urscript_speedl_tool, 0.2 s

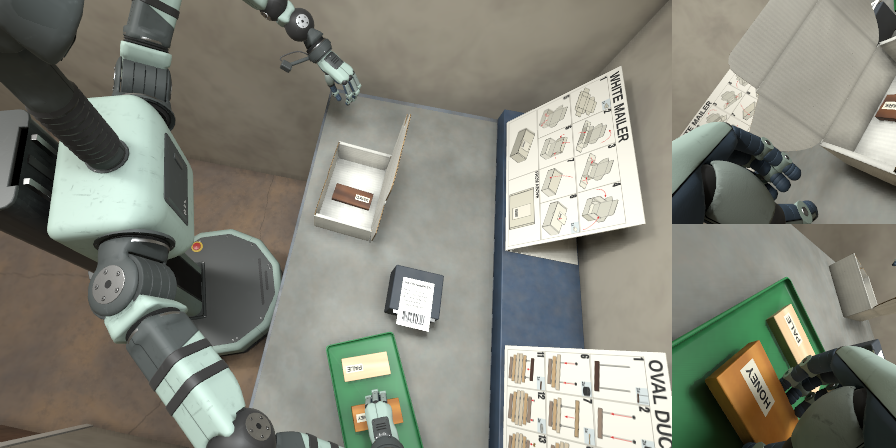R 139 907 -83, 20 98 5, -21 0 98, 46, tips 13 10 104, 17 68 105, 3 68 105, -11 64 102. L 60 759 668, 26 95 -17, -77 31 55, 19, tips 13 -24 105, 18 -55 105, 4 -55 105, -10 -56 102. Base. Camera 1744, 5 92 38, 100 -5 0

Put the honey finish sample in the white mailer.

speedl(in_tool([-0.023, 0.000, -0.119, 0.00, 0.00, 0.00]), a=5) # right
rq_move(157) # right
set_thumb([0.000, 0.000, 0.000]) # right
set_index([0.000, 0.000, 0.000]) # right
set_middle([0.000, 0.000, 0.000]) # right
set_ring([0.000, 0.000, 0.000]) # right
speedl(in_tool([0.000, 0.000, 0.000, 0.00, 0.00, 0.00]), a=5) # left
rq_move(194) # left
set_thumb([0.000, 0.000, 0.000]) # left
set_index([0.000, 0.000, 0.000]) # left
set_middle([0.000, 0.000, 0.000]) # left
set_ring([0.000, 0.000, 0.000]) # left
set_base([0.000, 0.000, 0.00])
